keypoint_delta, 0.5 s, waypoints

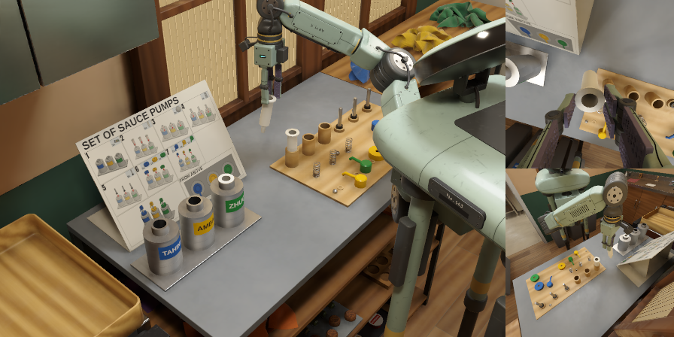R 25 787 1386, -2 100 -10, 44 9 89, 39. Base. Camera 1042, -2 60 80, 100 3 0

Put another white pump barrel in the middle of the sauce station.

R454487428530504510451498510 B500500500
